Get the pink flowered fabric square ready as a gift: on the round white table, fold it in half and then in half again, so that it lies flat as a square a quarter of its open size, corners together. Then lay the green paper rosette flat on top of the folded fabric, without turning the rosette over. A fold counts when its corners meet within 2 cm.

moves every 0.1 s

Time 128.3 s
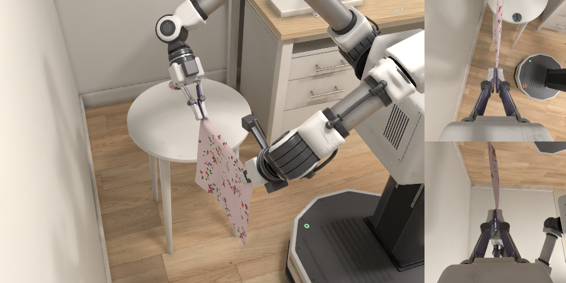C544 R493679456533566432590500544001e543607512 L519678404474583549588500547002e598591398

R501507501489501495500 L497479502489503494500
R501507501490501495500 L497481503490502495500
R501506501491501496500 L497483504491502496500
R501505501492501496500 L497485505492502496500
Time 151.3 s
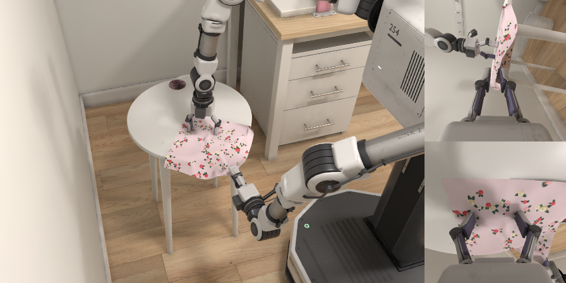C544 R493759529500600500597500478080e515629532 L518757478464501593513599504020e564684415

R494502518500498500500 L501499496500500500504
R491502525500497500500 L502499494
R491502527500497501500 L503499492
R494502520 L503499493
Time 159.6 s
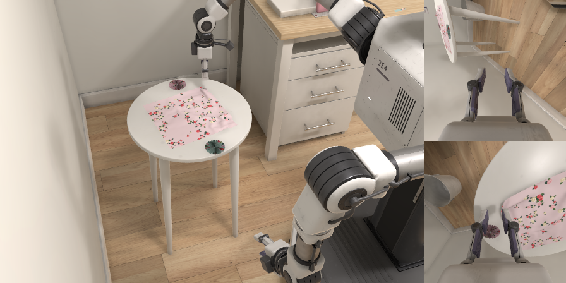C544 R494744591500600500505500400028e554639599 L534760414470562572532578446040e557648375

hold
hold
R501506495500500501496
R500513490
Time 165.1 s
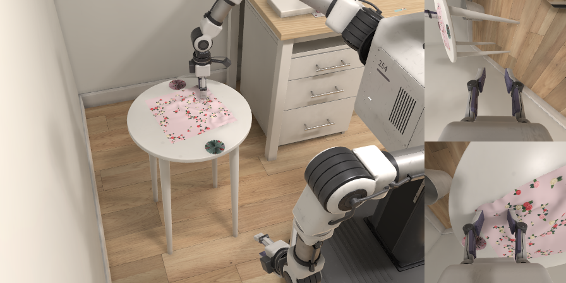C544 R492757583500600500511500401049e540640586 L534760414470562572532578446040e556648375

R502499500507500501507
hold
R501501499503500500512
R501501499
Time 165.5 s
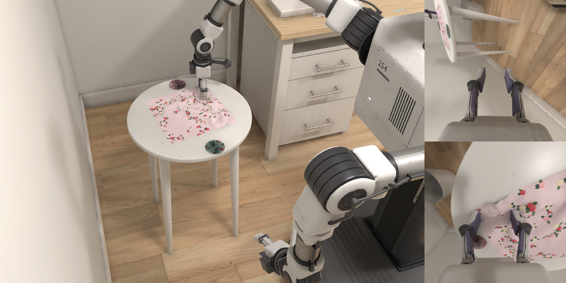C544 R492757583500600505511505401065e539639585 L534761414471562572532578446040e556648375

R501501499500500500507
R501502499
R501501499499500500503
R501502499
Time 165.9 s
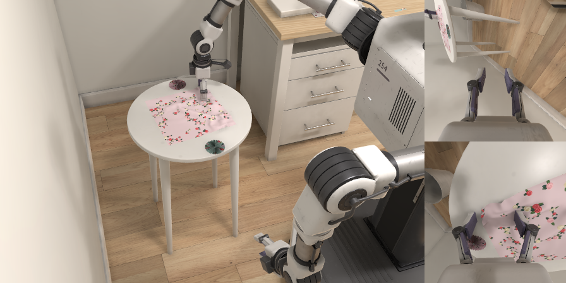C544 R492758582500600505511505401076e538640584 L534760414470562572532578446040e557648375

R502501499499500500500
R502502500497500500500
R501502500496500500500
hold
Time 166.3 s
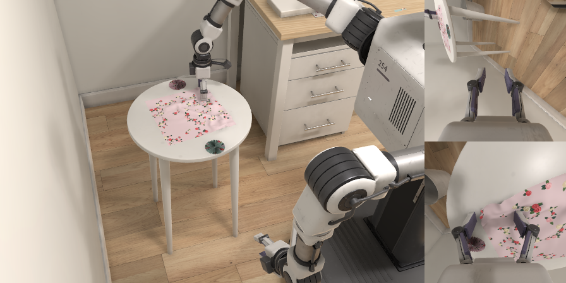C544 R492759582500600500512500401076e539641585 L534761414470562572532578446040e557648375

hold
hold
R501494500
R502487500
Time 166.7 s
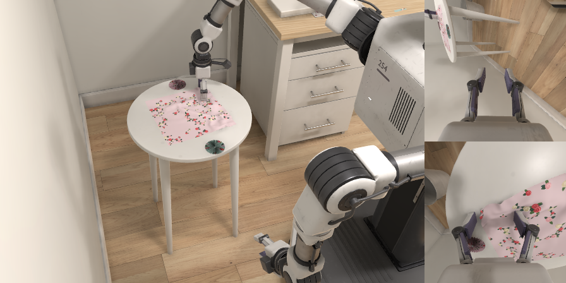C544 R492759582500600500512500401076e539641585 L534761414470562572532578446040e556648375

R502483497
R503483494
R502488495
hold
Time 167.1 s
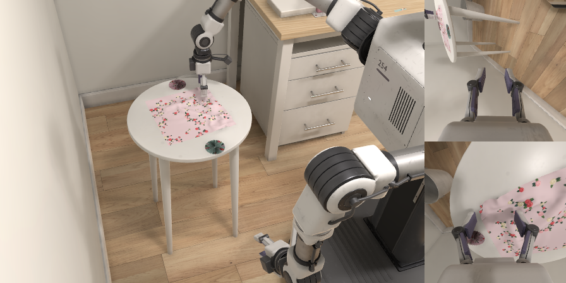C544 R492753581500600500512500401076e542638588 L534760414470562572531578446040e557648375

hold
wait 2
R501498499
hold
R500499499
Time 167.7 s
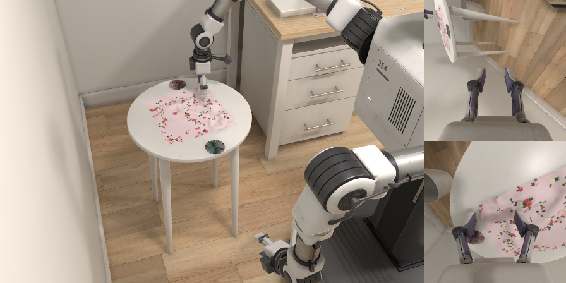C544 R492753581500600500512500401076e542637588 L534760414470562572532578446040e557648375

R501499499
hold
hold
hold
R500499499500507500497
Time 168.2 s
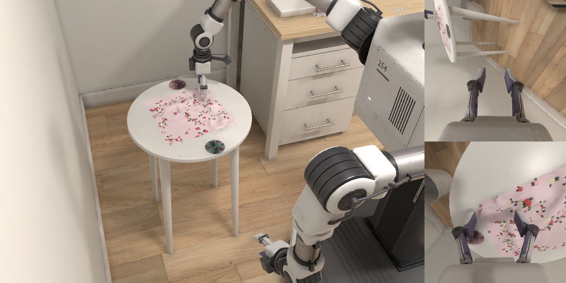C544 R492753580500600500512500401076e542637587 L534760414470562572532578446040e557648375

R499499499500515500494
R499499500500520500500
R500500500500520500497
R500501500500519500500
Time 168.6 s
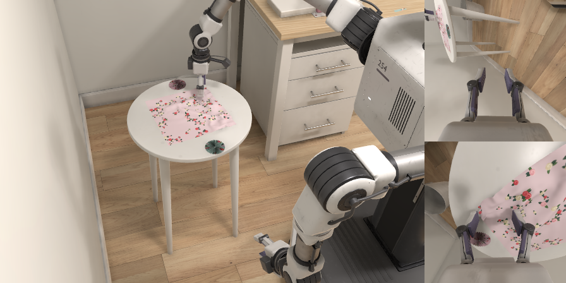C544 R491753580500600500489500401066e541638586 L534761414470562572532578446040e557648375

R499503499500519500500
R500506499500513500500
R500509500500507501500
R501510500
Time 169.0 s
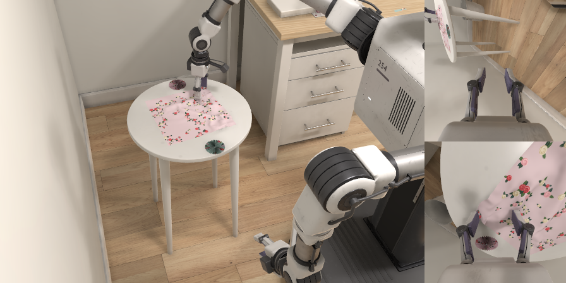C544 R490756580500600500470500405066e539639584 L534761414470562572532578446040e557648375

R501509500500501500500
R502505499
R502502499500500500505
hold
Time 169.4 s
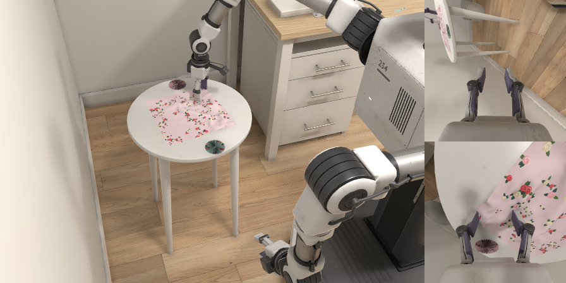C544 R490758580500600500469500405068e537640583 L535760414470562572531578446040e556648375

R502503499500500500510
R501502499
R501502499500500500505
R501503499
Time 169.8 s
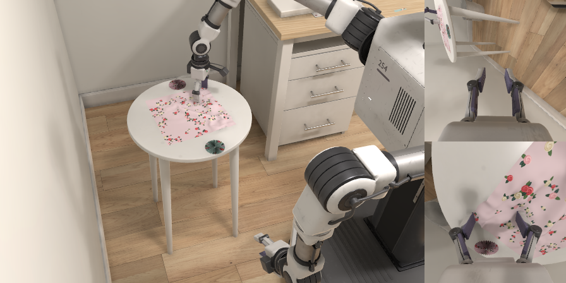C544 R490759580500600500469500405084e536641582 L534761414470562572532578446040e556648375

R502502499500500500505
R502503499
R501501499
hold
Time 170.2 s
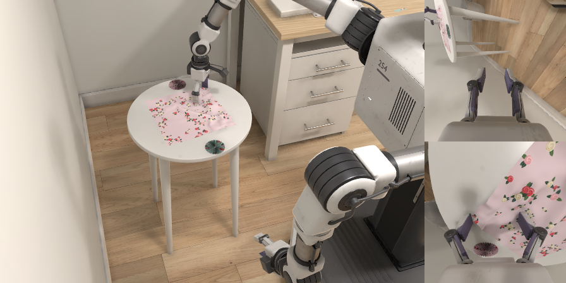C544 R490760580500600500469500405090e536641582 L534760414470562572532578446040e556648375

hold
R502500499502499500500
R504500499503498500500
R506500499503497499500
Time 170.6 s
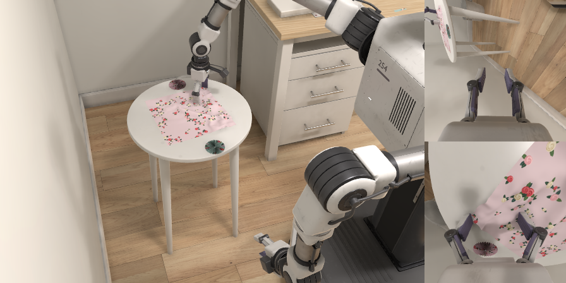C544 R490760580500600501470501405089e536641581 L534761414470562572532578446040e556648375

R508500500502496499500
R509500500501495499500
R509500499501494500500
R508499499501495500500
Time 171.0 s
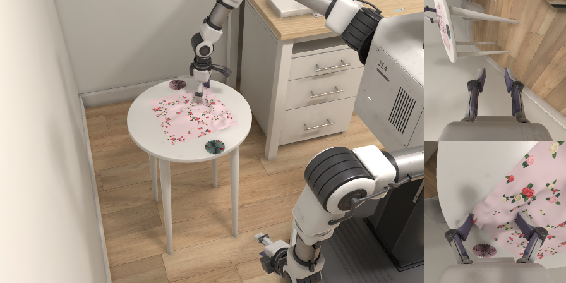C544 R493760579501600502476502403089e537640583 L534761414470562572532578446040e556648375

R507499499501496500500
hold
hold
hold
